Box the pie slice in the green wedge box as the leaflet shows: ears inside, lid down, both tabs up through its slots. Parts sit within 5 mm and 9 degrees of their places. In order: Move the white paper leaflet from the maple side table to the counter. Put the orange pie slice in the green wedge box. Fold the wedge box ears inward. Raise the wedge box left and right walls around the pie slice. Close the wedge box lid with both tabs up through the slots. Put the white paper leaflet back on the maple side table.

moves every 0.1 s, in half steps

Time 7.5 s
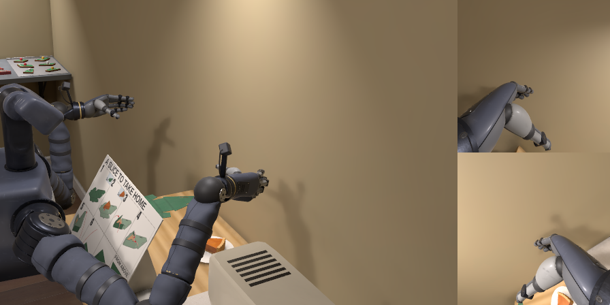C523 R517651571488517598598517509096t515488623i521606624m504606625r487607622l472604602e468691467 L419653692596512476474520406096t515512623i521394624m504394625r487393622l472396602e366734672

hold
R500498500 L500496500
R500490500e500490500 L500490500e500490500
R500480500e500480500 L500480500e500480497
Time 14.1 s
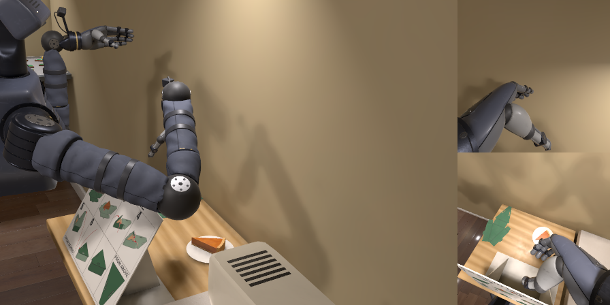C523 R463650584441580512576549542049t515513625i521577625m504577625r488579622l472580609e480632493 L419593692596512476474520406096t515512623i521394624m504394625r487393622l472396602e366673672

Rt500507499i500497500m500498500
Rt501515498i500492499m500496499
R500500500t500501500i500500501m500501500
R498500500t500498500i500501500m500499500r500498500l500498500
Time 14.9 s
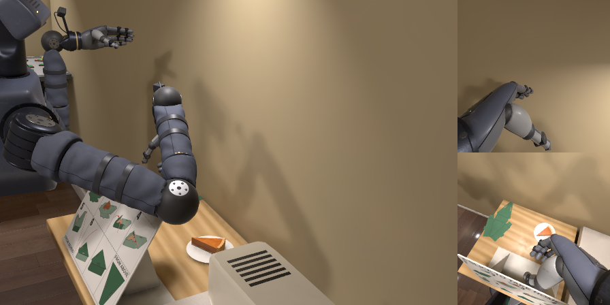C523 R456654581441580510576550543034t515523624i521571625m504573625r488573622l472575609e479633492 L419593692596512476474520406096t515512623i521394624m504394625r487393622l472396602e366673672

R449528472t500502500i500498500r500496500l500496500
R455532475t500510498i500494499m500496499r500496500l500496500
R462536480t499500500i500499500m500501500
R470538484t500507499i500496499m500498500r500497500l500497500
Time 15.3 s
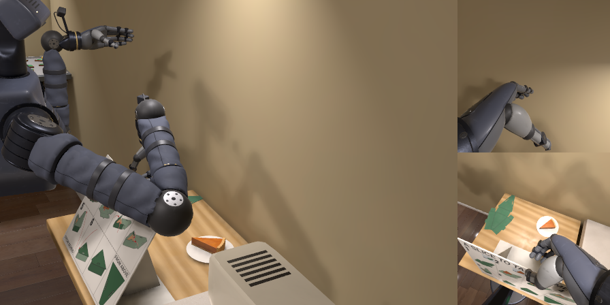C523 R448660576441580510576550542026t515528623i521568625m504571624r488569622l472571609e477637486 L419593692596512476473520406096t515512623i521394624m504394625r487393622l472396602e366673672

R474540486t500498501i500499501m500498501
R476542486t500500501m500496501
R481536489i500501500m500501500
R487524492t501507499i500496499m500498499
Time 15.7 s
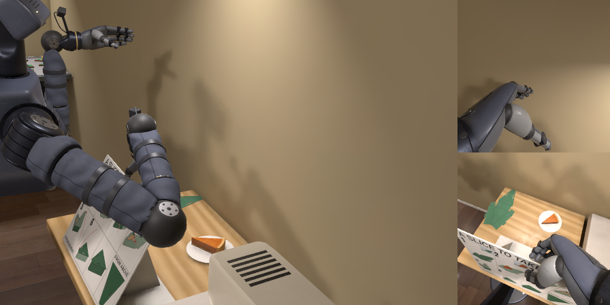C523 R443669573441580510576550543026t515527624i521567625m504569625r488567622l472569610e474641483 L419593692596512476474520406096t515512623i521394624m504394625r487393622l472396602e366673672

R494512497t500501500i500499500m500498500
R498504500t500499500
hold
Rt500502500i500496500m500496500r500496500l500495500
Rt500504500i500495500m500495500r500495500
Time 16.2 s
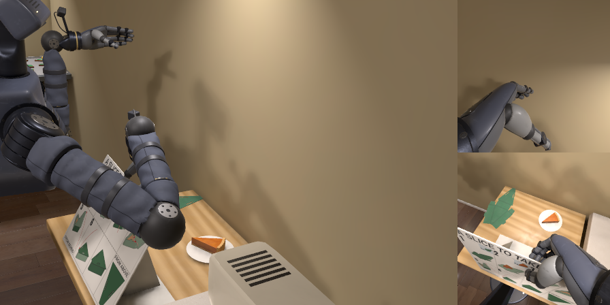C523 R442670573441580510576550543022t515528624i521565625m504566625r488566622l472568610e473642482 L419593692596512476474520406096t515512623i521394624m504394625r487393622l472396602e366673672

Ri500495500m500495500r500495500l500494500
Rt500503500i500495500m500495500r500495500l500494500
Rt500503500i500495500m500495500r500495500l500494500
Rt500503500i500494500m500495500r500495500l501494500
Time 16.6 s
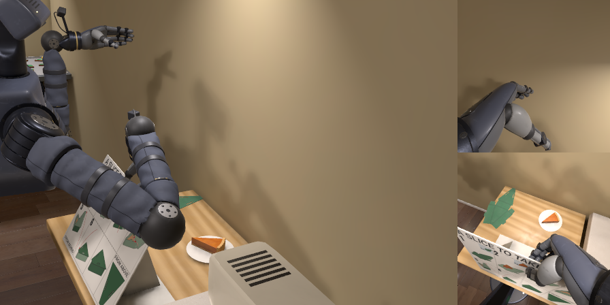C523 R443670573441580510576550543011t515533624i521558626m504559625r488560622l472560610e473642482 L419593692596512476474520406096t515512623i521394624m504394625r487393622l472396602e366673672

Rt500503500i500494500m500495500r500495500l501494500
Rt499504500i500494500m500495500r500495500l500494500
Rm500495500r500495500
Rt500504500i500499499m500496500r500496500
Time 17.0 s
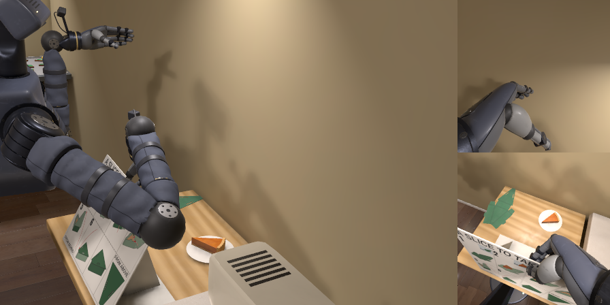C523 R443670573441580510576550542002t515536624i521553626m504554626r488554622l472554610e473642482 L419593692596512476474520406096t515512623i521394624m504394625r487393622l472396602e366673672

Rt500501500i500496499m500499500r500495500l500497500
Rt501511496i499492497m500498498r500495500l500496500
Rt503521491i499486494m500495496r500496498
Rt504528487i498484493m500493496r501495497
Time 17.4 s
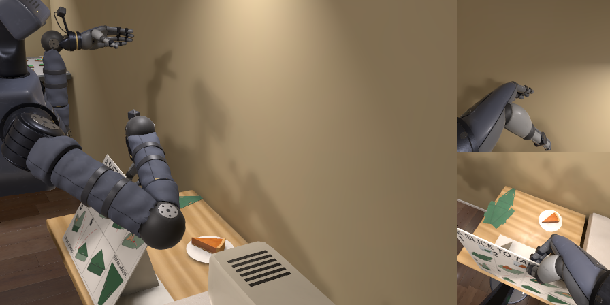C523 R442670573441580510575550543000t515537624i521550625m504551625r487550623l471550610e473642482 L419593692596512476474520406096t515512623i521394624m504394625r487393622l472396602e366673672

Rr501495497l502498499
R500496500r501496498
R500480500t500527487m501496498l500499499
R500462500t500528487i492485493
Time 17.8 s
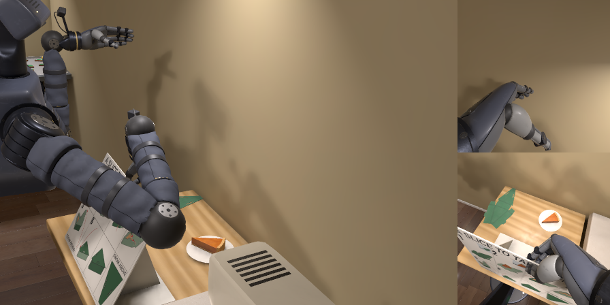C523 R442670573441580510575550543000t518537624i527549625m504550624r487550622l473549609e473641482 L419593692596512476474520406096t515512623i521394624m504394625r487393622l472396602e366673672

R500452500
R500450500
R500450500
R500454500
